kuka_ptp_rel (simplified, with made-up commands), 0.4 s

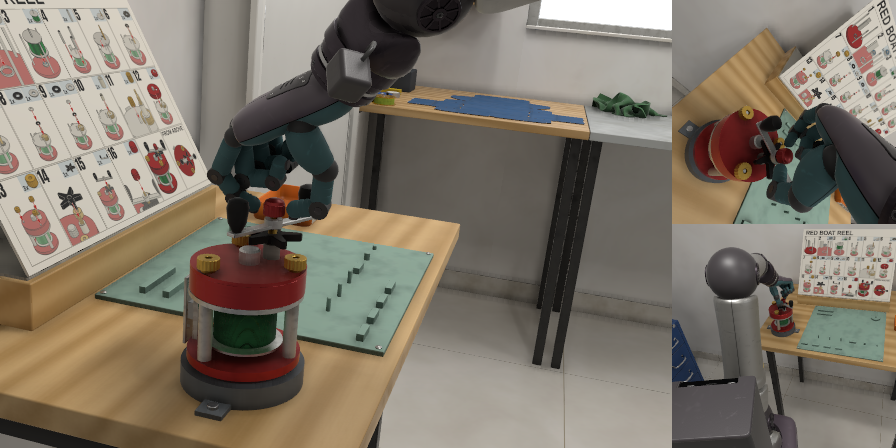R joints 14 15 13 95 -39 43 35, 575 -94 142, -8 -24 -97, 94 -34 0, 13, tips 18 27 107, 17 66 108, 6 44 71, -10 40 61, -22 40 56. Torso joints 520. Base. Camera 588 554 339, -10 -95 -29, -99 8 8

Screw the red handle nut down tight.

PTP_REL {A1 0.59, A2 -0.75, A3 -0.23, A4 1.06, A5 0.34, A6 -0.78, A7 0.09}
GRIP(12.2)
SET_thumb({thumb_x -0.5, thumb_y 1.3, thumb_z -0.6})
SET_middle({middle_x 0.0, middle_y 0.2, middle_z 1.0})
SET_ring({ring_x 0.1, ring_y -0.3, ring_z 3.4})
SET_little({little_x 0.1, little_y -0.5, little_z 1.2})
